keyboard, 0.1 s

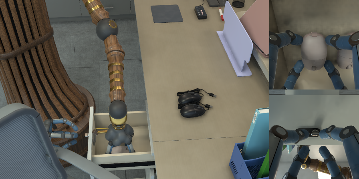R -312 1207 1011, 98 19 6, 9 -69 71, 40, tips 0 -30 179, 30 0 178, 0 30 179, -29 0 179. L -89 1271 967, -1 100 0, -75 -1 66, 72, tips 0 46 178, 46 0 178, 1 -46 178, -45 1 178. Camera 1818, -1 67 74, 100 2 0

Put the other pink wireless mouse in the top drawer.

L> f1 s1 x15
